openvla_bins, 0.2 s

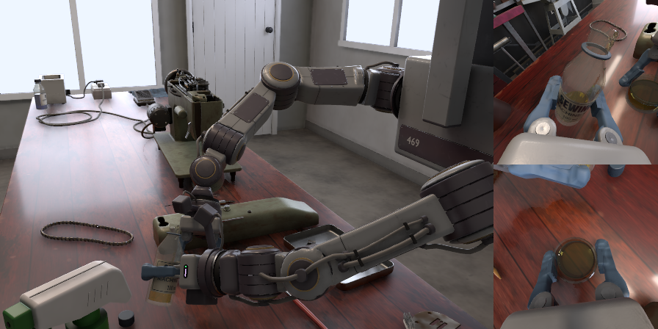R -89 186 786, -7 94 -33, -99 -5 9, 54. L -131 169 683, -85 13 51, 53 24 81, 39. Camera 468, 1 -94 -34

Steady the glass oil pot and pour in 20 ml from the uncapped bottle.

128 128 128 128 128 128 172 127 128 127 153 118 116 121
